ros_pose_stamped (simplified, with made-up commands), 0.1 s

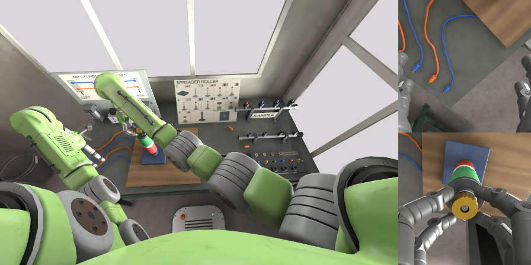R 479 248 293, 0 0 -100, 18 -98 0, 22, tips 18 -19 147, 18 19 147, -18 19 147, -18 -19 146. L 407 472 242, 4 -5 -100, -75 -66 0, 126, tips 18 74 147, 18 -74 147, -18 -74 147, -18 74 147. Base. Camera 103 -1 848, 53 -4 -85, -7 -100 0
right_pose: {position: {x: 0.4794, y: 0.2484, z: 0.2928}, orientation: {x: 0.996, y: 0.089, z: -0.002, w: 0.001}}
right_gripper: {position: 0.0218}
right_thumb: {thumb_x: 0.0184, thumb_y: -0.0190, thumb_z: 0.1466}
right_index: {index_x: 0.0184, index_y: 0.0188, index_z: 0.1466}
right_middle: {middle_x: -0.0184, middle_y: 0.0190, middle_z: 0.1468}
right_ring: {ring_x: -0.0184, ring_y: -0.0190, ring_z: 0.1463}
left_pose: {position: {x: 0.4068, y: 0.4721, z: 0.2423}, orientation: {x: 0.910, y: -0.413, z: 0.029, w: 0.013}}
left_gripper: {position: 0.1261}
left_thumb: {thumb_x: 0.0184, thumb_y: 0.0740, thumb_z: 0.1466}
left_index: {index_x: 0.0184, index_y: -0.0741, index_z: 0.1465}
left_middle: {middle_x: -0.0184, middle_y: -0.0741, middle_z: 0.1465}
left_ring: {ring_x: -0.0184, ring_y: 0.0741, ring_z: 0.1465}
base: {forward: 0.0000, left: 0.0000, turn_left: 0.000}

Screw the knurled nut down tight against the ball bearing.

right_pose: {position: {x: 0.4794, y: 0.2483, z: 0.2926}, orientation: {x: 0.997, y: 0.081, z: -0.002, w: -0.001}}
right_gripper: {position: 0.0209}
right_thumb: {thumb_x: 0.0184, thumb_y: -0.0174, thumb_z: 0.1466}
right_index: {index_x: 0.0184, index_y: 0.0174, index_z: 0.1467}
right_middle: {middle_x: -0.0184, middle_y: 0.0175, middle_z: 0.1468}
right_ring: {ring_x: -0.0184, ring_y: -0.0187, ring_z: 0.1466}
left_pose: {position: {x: 0.4068, y: 0.4721, z: 0.2422}, orientation: {x: 0.910, y: -0.413, z: 0.029, w: 0.012}}
base: {forward: 0.0000, left: -0.0001, turn_left: 0.000}
